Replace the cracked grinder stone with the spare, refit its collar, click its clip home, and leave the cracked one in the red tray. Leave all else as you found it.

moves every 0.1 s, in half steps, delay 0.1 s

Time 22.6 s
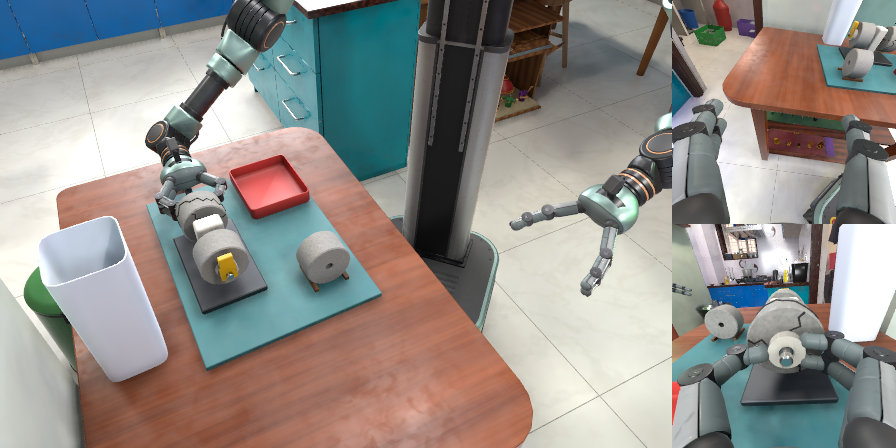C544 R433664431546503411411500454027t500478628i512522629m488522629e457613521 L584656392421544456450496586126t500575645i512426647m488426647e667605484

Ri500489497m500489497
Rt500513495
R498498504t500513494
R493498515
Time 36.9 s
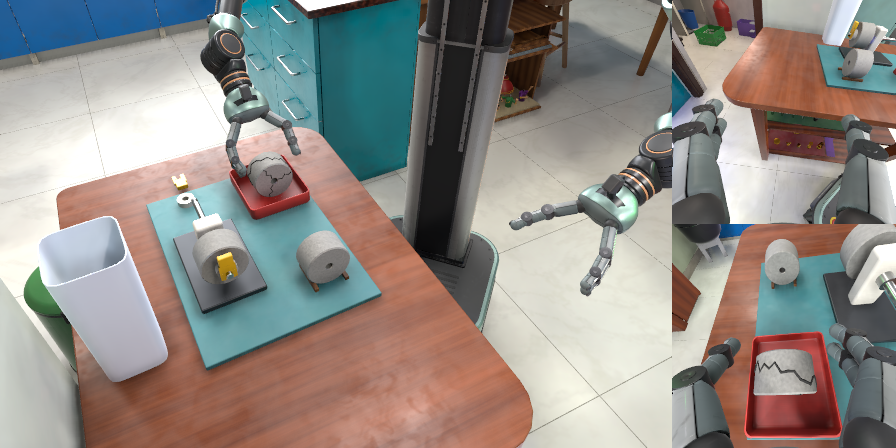C544 R464657459539562432411507455098t500442646i512557647m488557647e449589573 L584656393421544456450496586126t500575645i512426647m488426647e667605484

R543500409499500494500
R543508409499500494500
R545512409499500494500
R542512417500500496500
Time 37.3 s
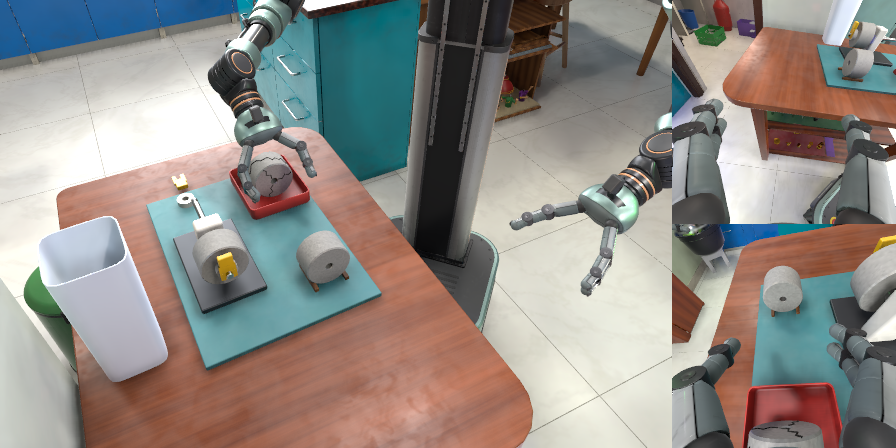C544 R473658439542559431411510455098t500442646i512557647m488557647e468614558 L584656392421544456450496586126t500575645i512426647m488426647e667605484

R540512422498502496500
R532510438
R522506456500500498500
R510502479
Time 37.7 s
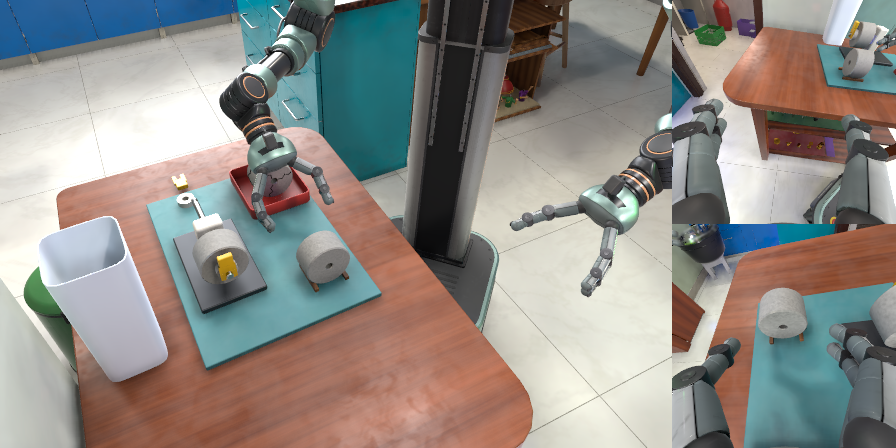C544 R481661423543557430411512455098t500442646i512557647m488557647e484625538 L584656392421544456450496586126t500575645i512426647m488426647e667605484

hold
hold
hold
R500498502
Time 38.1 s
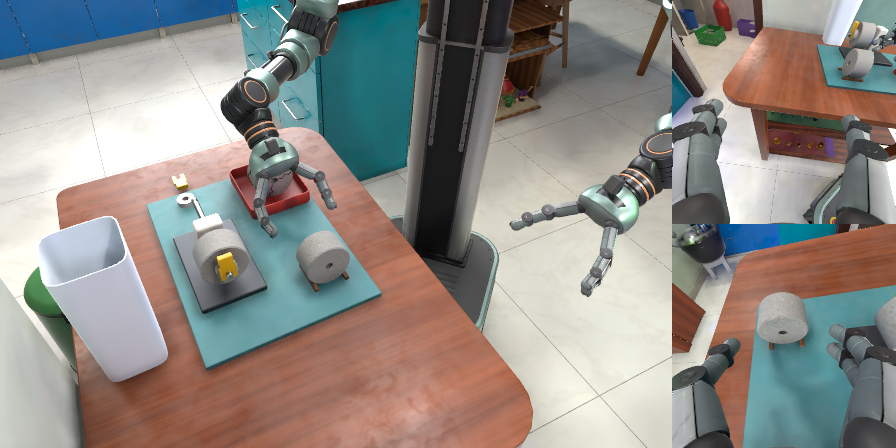C544 R482661422543558431411512455098t500442646i512557647m488557647e485625537 L584656392421544456450496586126t500575645i512426647m488426647e667605484

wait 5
R498498502
hold
hold
hold
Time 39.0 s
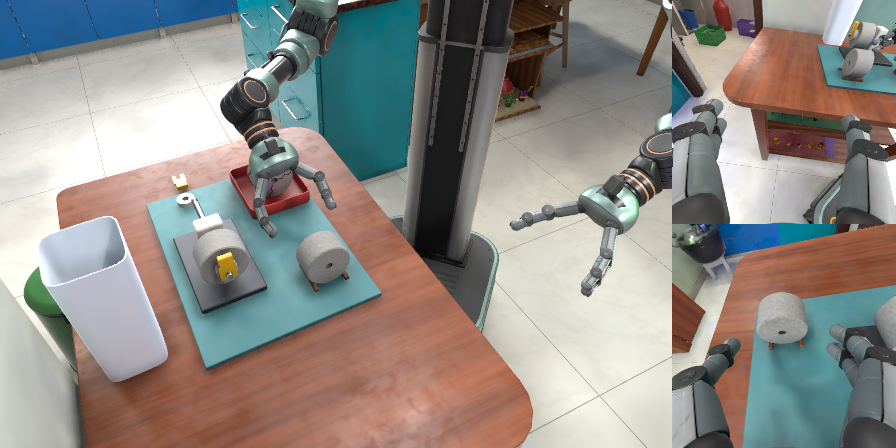C544 R481661422543557431411512455098t500442646i512557647m488557647e485625537 L584656392421544456450496586126t500575645i512426647m488426647e667605484

R507508491
R516518480
R523526470498500498500
R525528465
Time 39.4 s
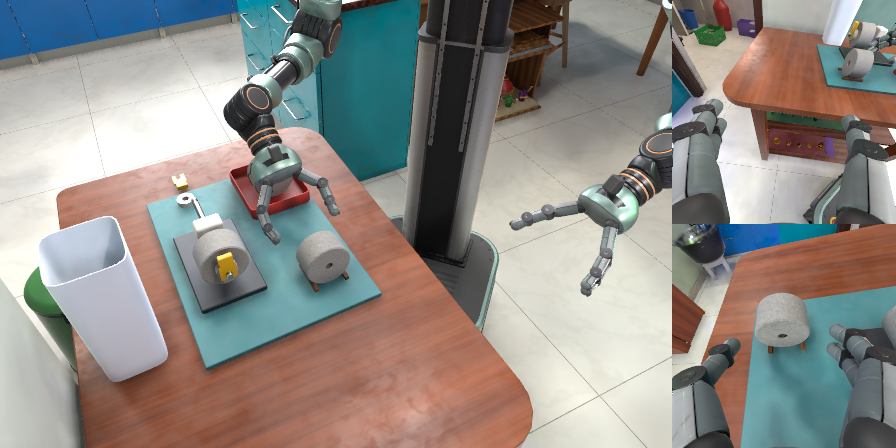C544 R483663419543557430412512455098t500442646i512557647m488557647e487626534 L584656392421544456450496586126t500575645i512426647m488426647e667605484

R523528466
R521526468
R519524472
R518520476
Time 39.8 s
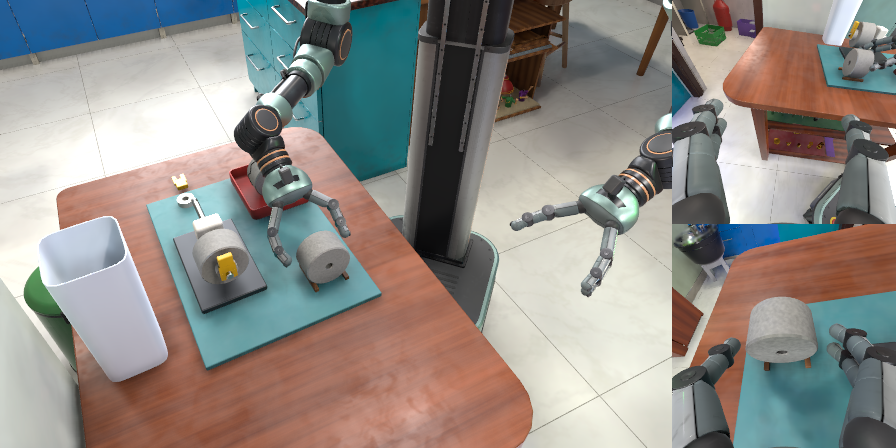C544 R489670410544556430412513455098t500442646i512557647m488557647e494627524 L584656392421544456450496586126t500575645i512426647m488426647e667605484

R511512485
hold
hold
Rt500506500i500496500m500496500
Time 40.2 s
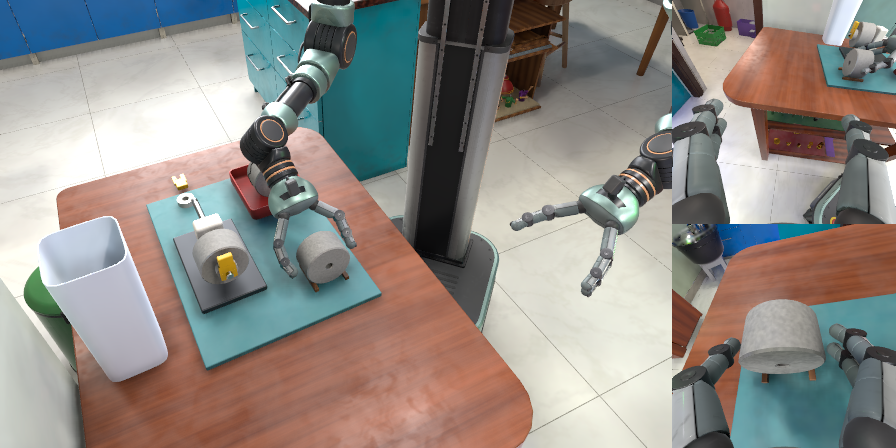C544 R490672408544557430412513455098t500442646i512557647m488557647e495626522 L584656392421544456450496586126t500575645i512426647m488426647e667605484

Rt500514500i500488500m500488500
Rt500512500i500488500
Ri500488497m500488497
Rt500496500i500499500m500501500
Rt500506501i500494501m500495501
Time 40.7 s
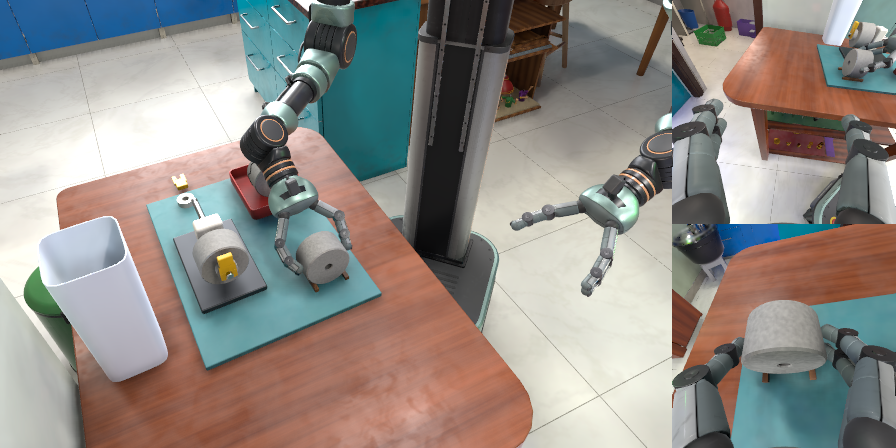C544 R490672408544557430412513455079t500451646i512546646m488547646e495626522 L584656392421544456450496586126t500575645i512426647m488426647e667605484

Rt500518499i500488501m500488501
Rt500524498i500482499m500482499
hold
Rt500527496i500476496m500477497
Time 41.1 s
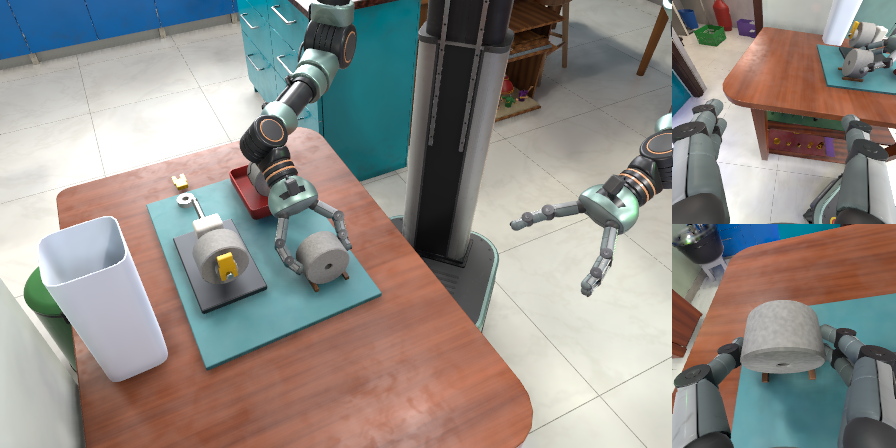C544 R490672408544557430412512455076t500452646i512544646m488544647e495626522 L584656392421544456450496586126t500575645i512426647m488426647e667605484

Rt500528496
Rm500477496
Ri500477496
R498494504
R495474511
R488450521
R471432535498500502500
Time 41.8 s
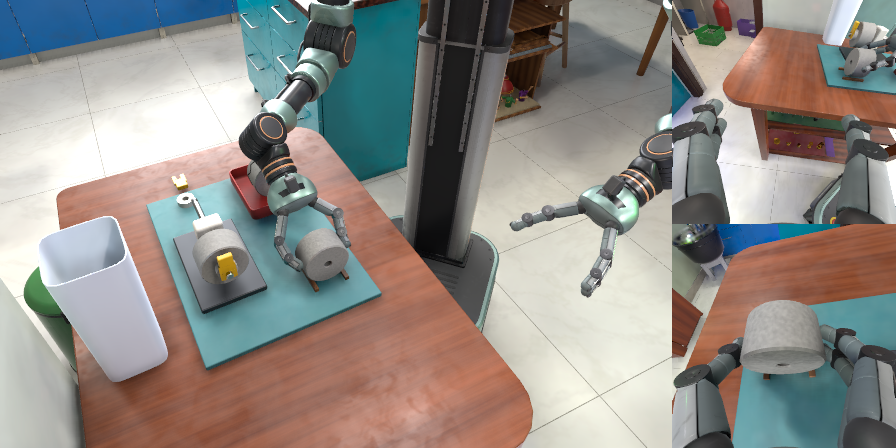C544 R490670409544557430412513455076t500452646i512544646m488544646e495627523 L584656392421544456450496586126t500575645i512426647m488426647e667605484

R455426553498500504500
R438432565496500504500
R427444570495500507500
R419452574495500507500
